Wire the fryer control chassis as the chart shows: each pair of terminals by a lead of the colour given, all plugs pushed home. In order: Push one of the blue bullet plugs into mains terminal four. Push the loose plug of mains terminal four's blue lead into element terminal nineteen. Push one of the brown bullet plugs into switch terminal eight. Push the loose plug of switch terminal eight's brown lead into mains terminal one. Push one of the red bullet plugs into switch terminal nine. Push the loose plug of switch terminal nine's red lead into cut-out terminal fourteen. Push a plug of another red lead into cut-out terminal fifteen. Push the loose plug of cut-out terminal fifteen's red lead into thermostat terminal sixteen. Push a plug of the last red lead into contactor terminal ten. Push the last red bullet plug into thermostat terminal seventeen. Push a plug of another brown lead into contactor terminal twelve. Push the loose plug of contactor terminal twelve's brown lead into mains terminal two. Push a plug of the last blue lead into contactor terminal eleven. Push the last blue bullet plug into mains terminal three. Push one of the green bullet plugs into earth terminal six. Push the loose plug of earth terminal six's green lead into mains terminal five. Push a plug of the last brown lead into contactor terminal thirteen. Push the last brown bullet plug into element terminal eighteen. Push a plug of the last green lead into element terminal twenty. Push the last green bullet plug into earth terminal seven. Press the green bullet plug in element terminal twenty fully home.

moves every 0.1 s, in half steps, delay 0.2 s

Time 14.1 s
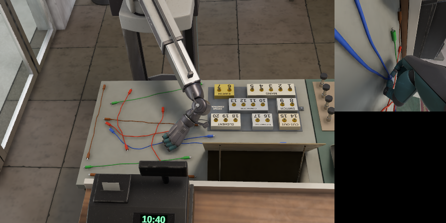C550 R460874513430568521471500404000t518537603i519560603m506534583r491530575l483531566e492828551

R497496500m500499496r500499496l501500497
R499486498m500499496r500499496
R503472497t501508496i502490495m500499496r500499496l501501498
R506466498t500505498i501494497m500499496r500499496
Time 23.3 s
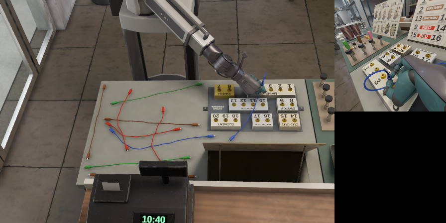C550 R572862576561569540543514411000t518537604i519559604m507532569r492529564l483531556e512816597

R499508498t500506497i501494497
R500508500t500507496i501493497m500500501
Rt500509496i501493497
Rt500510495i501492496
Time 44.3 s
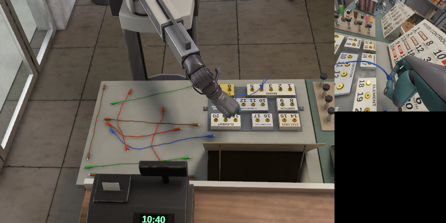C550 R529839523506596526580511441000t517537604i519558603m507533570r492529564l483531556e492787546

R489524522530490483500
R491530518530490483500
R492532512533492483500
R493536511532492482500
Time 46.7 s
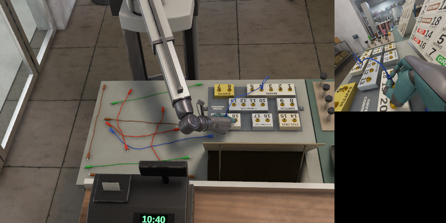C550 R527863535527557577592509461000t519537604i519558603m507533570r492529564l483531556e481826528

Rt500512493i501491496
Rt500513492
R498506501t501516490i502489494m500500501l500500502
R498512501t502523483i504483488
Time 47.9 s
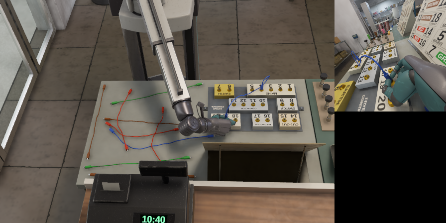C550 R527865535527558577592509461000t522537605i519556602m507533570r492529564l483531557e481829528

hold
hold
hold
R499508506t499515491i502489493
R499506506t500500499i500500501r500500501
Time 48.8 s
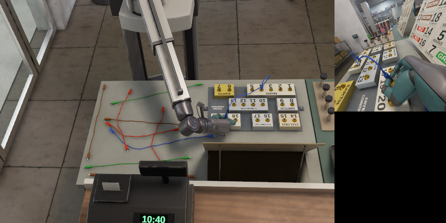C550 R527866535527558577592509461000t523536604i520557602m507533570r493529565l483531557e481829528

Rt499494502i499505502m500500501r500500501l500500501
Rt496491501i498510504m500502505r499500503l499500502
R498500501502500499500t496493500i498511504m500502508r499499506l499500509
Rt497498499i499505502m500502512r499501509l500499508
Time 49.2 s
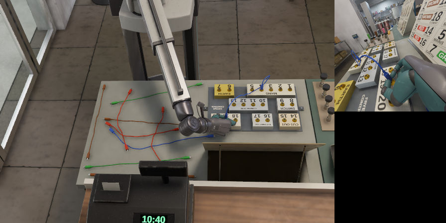C550 R527866535527558577592509461000t522533605i519559602m507533570r493529565l483531557e481829528

R497500500502500499500m500501507r499502508l500501508
R498500501r499503507
Rt499501499m500501503r499503508l500502504
Ri500499500
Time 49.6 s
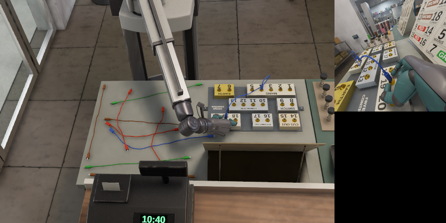C550 R527866535527557577592509461009t519527605i517568605m507534580r492529572l482530564e481829528

R500500503498500501500m499501503r500503507
R500498503494500505500m499501503l500500502
R501494504486500509500
R498492504480500514500l500500502
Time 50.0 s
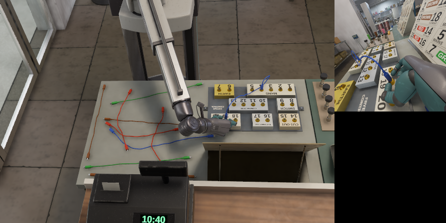C550 R527866535528557577592509461008t518528604i518567605m507535584r491531577l482532568e481829528

R497488503477498514500r500500501
R498488501481498511500m500500501r500498497
R498492501488500507500r500498496
R497496500494500505500
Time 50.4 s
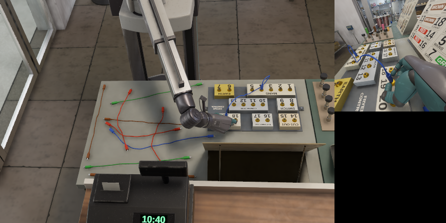C550 R527865535522568570591512460008t517529604i518567605m506536586r491533582l482532571e483821533

R499498498498500501500
R499500498
hold
Rt500502500i500497499
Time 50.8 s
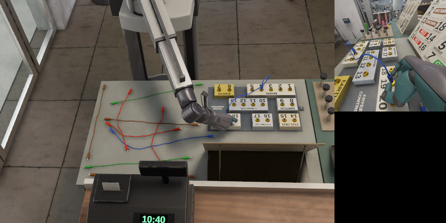C550 R527864535518574564590513459008t517529604i518567605m506536587r491532579l482532571e484818535

R499498498497500500500t500505500i501495499
R499500498496500501500i501495499
R497500500498500501500i501495499
Ri500495499
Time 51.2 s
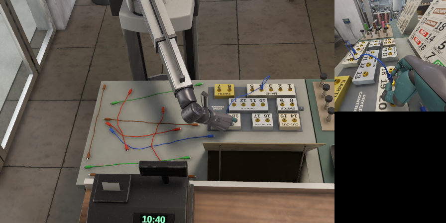C550 R527864535518575564590512459005t517530604i518565605m506536587r491532579l482532571e484818535

R499500498502500499500t500501500i500495499
R499500498503500497500t500502500i500501500
hold
Rt501506497i502493496m500500499r500499497l501500499
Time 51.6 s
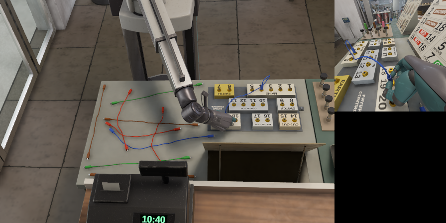C550 R527864535518575563590513459000t517534604i519559604m506536587r491532579l482532571e484818535

Rt502514492i503484490m500498496r500499496l501499496
Rr500499496l502499496
Rt502514492i502486491m501498496r500499496l502499496
R498504501t502515491m501498496r500499496l502500496
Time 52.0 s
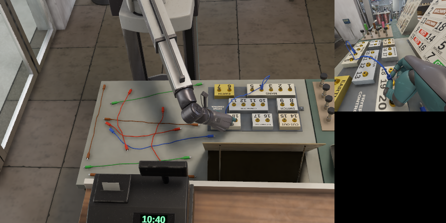C550 R527864535519574564590512459000t518536603i520558603m506535585r491531577l482532569e484818535

R498512501m500498496r500499496l501499496
R497518500t502516490i503484489m500499496r500499496l501499496
R497524500t502518488i504482488m500499496r500499496l500499496
R497524500t501521486i504480485m500499496r500499496
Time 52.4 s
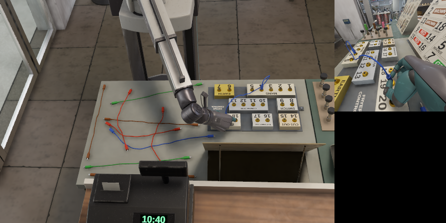C550 R527864535519574564590512459000t518537603i520557603m507533580r491530573l484531563e484819535

R496518501501500502500t501523483i505479484m500499496r500499496l500500498
Ri505479484m500500496r500499496l501501498
Rr500500496
Rm500500497r500500496l500501499
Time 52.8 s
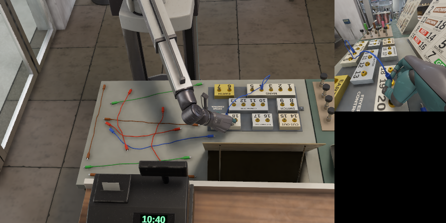C550 R527866535519574564590512459000t521536604i520557602m507531575r492528568l483530559e484820534

hold
R495510504m500501498r500500497
hold
R497510503
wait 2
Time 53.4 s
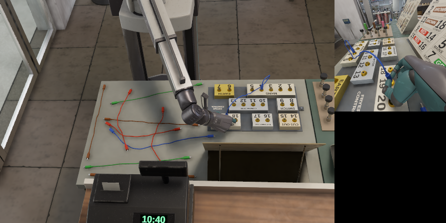C550 R527866535519574564590512459000t521537604i520557602m507532571r492528565l483531556e484820534

R495508504t499518489i503484489
R495506504t500505497i501495497r500500499l500500501
R495504504t500499500i500501500r500500501l500500501
R497502505r499500500l501500500
R498502504t500498500r500500499l501500500
Ri500500501r500500499
Rt500496502i499503501
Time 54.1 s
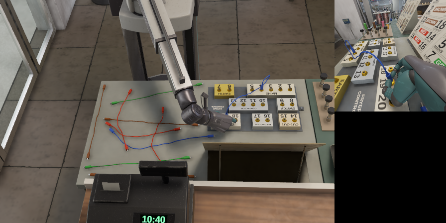C550 R527865535519574564590513459000t521536604i520559602m507533570r492528565l483531556e484819535

Rt498493501i498507503m500501506r500500503l499500504
Ri498507503m500502511r500501506l499500505
Rt497498499m500500509l499501510
Ri500501500m499502507r499502508l500501507
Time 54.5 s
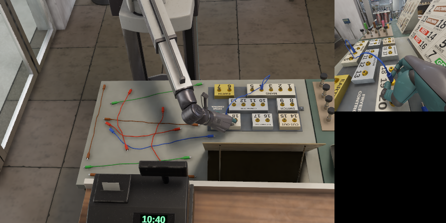C550 R527866536519574564590513459003t520530605i518564604m507533574r492528567l483531558e484820535

R500494500i500499500m499502506r500501505
R501488502r500501503l500501502
R501490502r500501502l500501502
Rm500501502r500501502l500501504
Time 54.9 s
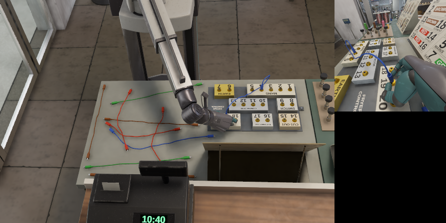C550 R527865536519574564590513459006t518529604i518566605m506535584r492530575l482532566e484819535

Rl500500504
hold
Rt500501500i500499500
R499498498498500501500t500504500i501495499
R499498498496500501500t500505500
Ri501495499
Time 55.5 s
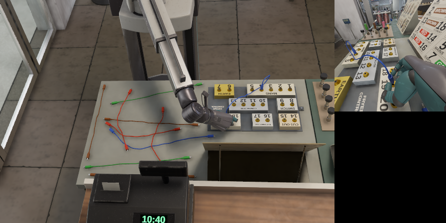C550 R527864536519574564590513459006t518530604i518566605m506536586r492531578l482532570e484818536

R498500501500500500500i501495499
R498500501503500500500t500502500i501495499
R499500498504500499500t500500499i500498499
Rt501510494i502490493m500499498r500499497l501500498
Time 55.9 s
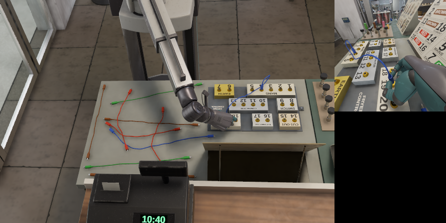C550 R527864536518576563590513459000t518534604i519560604m506536586r492531578l482532570e485818536

Rt503519488i504482486m500498496r500499496l502499496
Rt503522485i504480483m500498496r500499496
Rm501498496r500499496l502499496
Rt504523485i505479483m501498496r500499496l501499496
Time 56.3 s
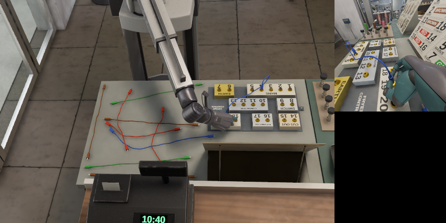C550 R527864536518574564590513459000t518536603i521557603m506535584r492530576l482532568e485818536

Rm500499496r500499496l501499496
R496502495i505479482m500499496r500499496l501499496
R494502492t503522484m500499496r500499496l501500497
Rt503520487i505480484m500499496r500499496l501500497
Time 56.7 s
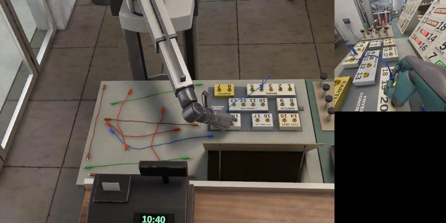C550 R527864536518574564590513459000t518538603i519557603m507533580r492529572l483530564e485818536

Rt503522484i505478481m500499496r500499496
Rm500500496r500500496l500501498
hold
R496506498m500500497l500501499
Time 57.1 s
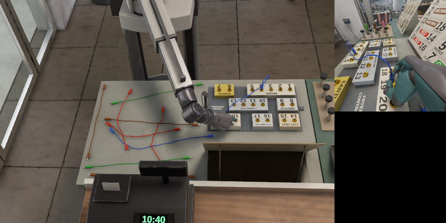C550 R527864536518574564590513459000t518538603i519557603m507532575r492528568l484530559e484818535

R496514498m500501498r499501498
R496522498
R495526497
R495528497
hold
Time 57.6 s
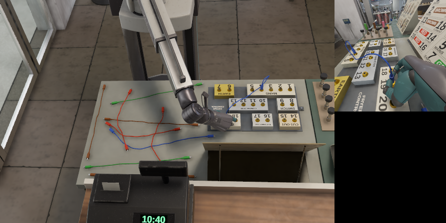C550 R527865536519574564590512459000t520538602i520557602m507533570r492529565l483531557e485819535

hold
hold
R495510497
R493502495i504480484r500500498
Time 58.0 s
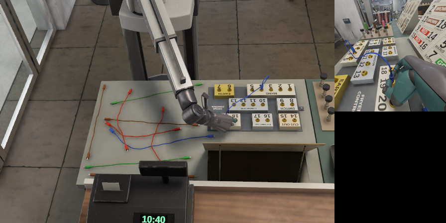C550 R527866536519575564591512459000t521537602i520556601m507533570r492529565l483531557e485820535

R495502497
R495504497
R495504497
hold
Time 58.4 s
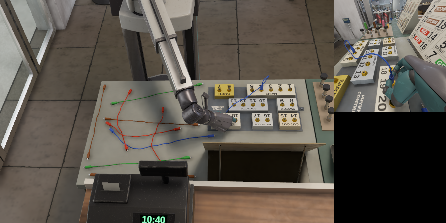C550 R527866536518575564591513459000t520537603i520556602m507533570r492529564l483531556e485820535

Rt500518489i503483488r500500499
R495506497t500507496i501494496
Rt500499500i500501500r499500500
R496506495r499500500
R496504495t500499500r500500499
Rt499499499i500499500r500500499
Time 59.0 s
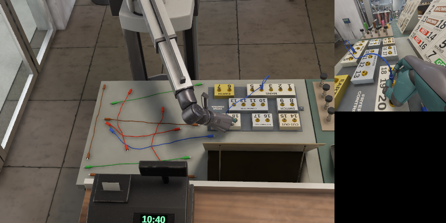C550 R527866535518574564590513459000t521536604i520559603m507533570r492529564l483531556e484820535

Rt499497501i499502500
Rt498493500i499506501m500500505r500500503l500499504
Rt497491502i498509502m500501510r500499505l500500505
Rt498496500m500502511r499502509l500501509
Rt498500499i499502501m499503510r499502507l500501506
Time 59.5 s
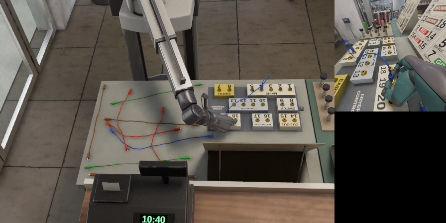C550 R527866535518574564590513459000t520534604i519560603m507533570r492529565l483531557e484820534

R494488489497502500500t499499499i499502501m499502507r500501504l500500506
R487472475496504498500i500502500m500501503r500501503l500500505
R483452467492504496500t500498500m500501502r500501503
R482432466489504496500
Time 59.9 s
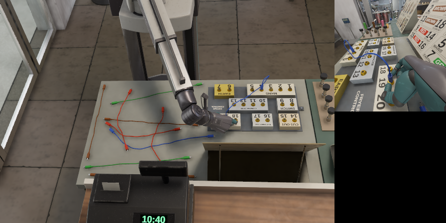C550 R527866535519574564590513459009t518528604i518568605m506535583r491530574l482531565e484819534

R474418475482502494500l500501502
R462416485475498492500
R439432489472498492500
R416458486474502493500l500501501
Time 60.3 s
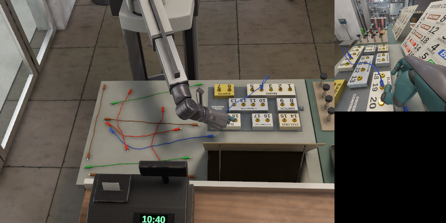C550 R523854528522579558589507455012t517526604i518570605m506536586r491531578l482531569e479806533

R404476484474502493500
R399488485473502496500
R398496483472502497500
R398498483472500497500
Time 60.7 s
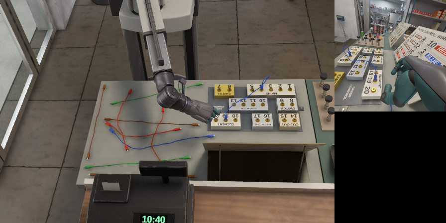C550 R506841524528588538589491455012t518526604i518570605m506536586r491531578l482532570e462796538

R398500483472500500500
R398500483468500503500
R399500482467500504500
R398500483467498504500
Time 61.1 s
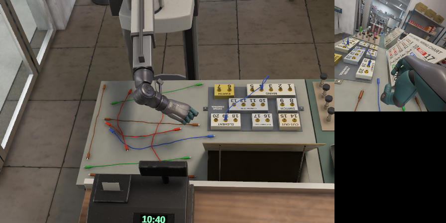C550 R483840519530594517588480458012t518526604i518570605m506536586r491531578l482532570e443796544

R398500483467498507500
R401500484466500510500
R401500484466500510500
R401500484466498512500
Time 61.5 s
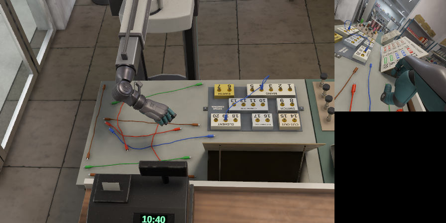C550 R464840515528596496589473464012t517526604i518570605m506536586r491531578l482532570e425795549

R401500484467498514500
R401498484467500514500
R398498483467500517500
R398500483468500518500
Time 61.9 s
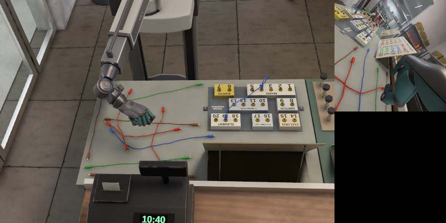C550 R441840511520593471592471472012t517526604i518570605m506536586r491531578l482532570e409796554

R401500484471500519500
R401500484473500520500
R401500484474502522500
R401502484475502520500
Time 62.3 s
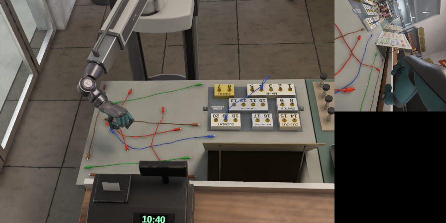C550 R416839506508584446595478480012t517526604i518570605m506536586r491531578l482532570e394797558

R402506482478502521500
R402514482480502519500
R412532485486500517500
R422552487489500515500
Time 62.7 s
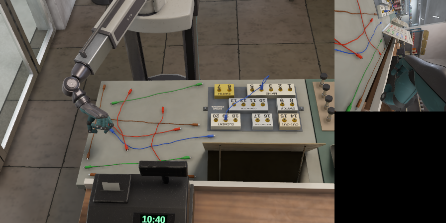C550 R396839503497574433598487482012t517526604i518570605m506536586r491531578l482532570e380799560

R445566491492500512500
R469574494496498508500
R485566497501498504500
R493552498503498503500
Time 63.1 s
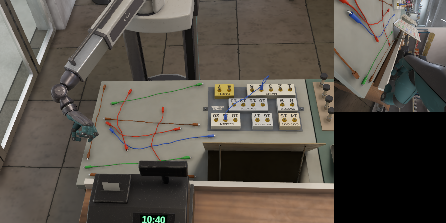C550 R376849499489564424599498484012t517526604i518570605m506536586r491531578l482532570e368809559

R497530500
R500510500
R500500500502500499500
R502500499
